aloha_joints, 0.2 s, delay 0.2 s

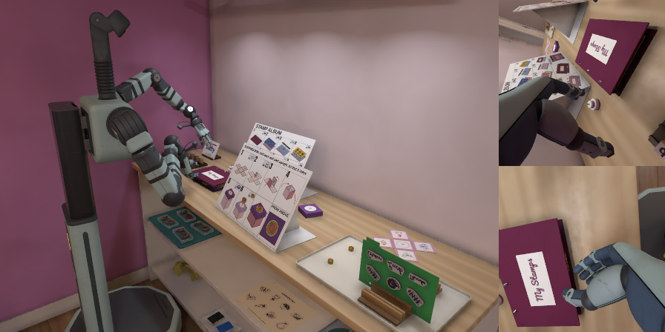R joints 22 13 118 124 -18 103 11, 415 24 96, 79 45 -41, -26 -36 -89, 25, tips 13 21 104, 18 58 105, 3 58 105, -10 58 102. L joints 120 20 -10 79 -46 -27 -90, 573 248 135, 31 1 -95, -4 100 0, 79, tips 13 6 104, 19 -83 106, 5 -88 105, -9 -34 55. Torso joints 777. Base. Camera -218 -1464 690, 50 80 -34, 85 -53 0
[2.089, 0.352, -0.177, 1.375, -0.804, -0.479, -1.569, 0.98, 0.013, 0.006, 0.104, 0.019, -0.083, 0.106, 0.005, -0.088, 0.105, -0.009, -0.034, 0.055, 0.390, 0.225, 2.055, 2.159, -0.313, 1.792, 0.196, 0.31, 0.013, 0.021, 0.104, 0.018, 0.058, 0.105, 0.003, 0.058, 0.105, -0.010, 0.058, 0.102, 0.777, 0.000, 0.000, 0.000]

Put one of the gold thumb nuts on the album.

[2.269, 0.365, -0.145, 1.574, -0.600, -0.208, -1.227, 0.60, 0.013, -0.013, 0.105, 0.020, -0.074, 0.105, 0.005, -0.070, 0.105, -0.009, -0.034, 0.055, 0.486, 0.337, 1.973, 2.142, -0.178, 1.645, 0.044, 0.31, 0.013, 0.021, 0.105, 0.018, 0.058, 0.105, 0.003, 0.058, 0.105, -0.010, 0.058, 0.102, 0.777, 0.000, 0.000, 0.000]
